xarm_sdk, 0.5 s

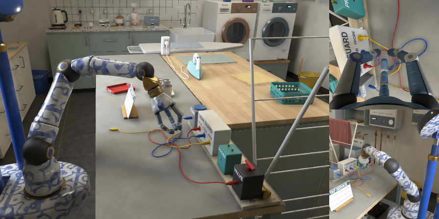R 588 -14 105, 44 -31 -84, -68 49 -54, 20, tips 0 -17 147, 15 9 147, -15 9 147. Base. Camera 390 -1007 634, 14 90 -41, 99 -15 2
arm.set_servo_cartesian([587.6, -13.8, 104.7, -147.3, 0.5, -125.4])
arm.set_gripper_position(117)
arm.move_thumb(0.0, -17.5, 146.5)
arm.move_index(15.4, 9.1, 146.7)
arm.move_middle(-15.5, 9.3, 146.8)
base.move(0.0, 0.0, 0.0)

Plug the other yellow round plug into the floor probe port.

arm.set_servo_cartesian([545.3, 30.4, 103.2, -153.3, 0.0, -154.4])
arm.move_thumb(0.0, -18.1, 146.6)
arm.move_index(15.8, 9.5, 146.6)
arm.move_middle(-15.7, 8.8, 147.0)
base.move(0.2, 0.0, 0.0)
